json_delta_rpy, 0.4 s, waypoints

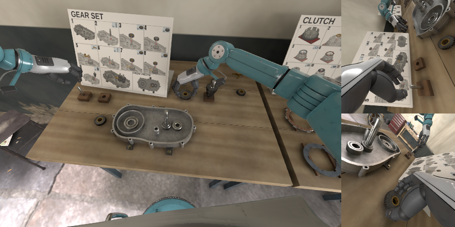R 578 -119 20, 3 1 -100, 18 98 1, 47, tips 16 12 124, 24 74 125, 6 75 125. L 620 325 106, 37 6 -93, -33 94 -7, 23, tips 15 -28 125, 23 -65 125, 6 -66 125. Base. Head -6 55. Camera 161 -8 478, 57 -6 -82, -11 -99 0

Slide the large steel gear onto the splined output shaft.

{"right": {"position": {"x": -91.7, "y": 58.3, "z": 114.9}, "rotation": {"roll": 6.6, "pitch": -10.8, "yaw": -6.1}, "grip": 0.34, "thumb": {"thumb_x": 0.7, "thumb_y": 15.0, "thumb_z": -1.9}, "index": {"index_x": -1.0, "index_y": -8.6, "index_z": -1.4}, "middle": {"middle_x": -0.1, "middle_y": -7.0, "middle_z": -1.8}}, "left": {"position": {"x": -0.3, "y": -0.1, "z": -0.2}, "thumb": {"thumb_x": -0.1, "thumb_y": -0.1, "thumb_z": 0.0}, "index": {"index_x": 0.0, "index_y": 0.1, "index_z": 0.0}, "middle": {"middle_x": -0.1, "middle_y": 0.5, "middle_z": 0.0}}, "base": {"forward": -0.2, "left": 0.1, "turn_left": 0.0}, "head": {"pan": 0.1, "tilt": -0.1}}
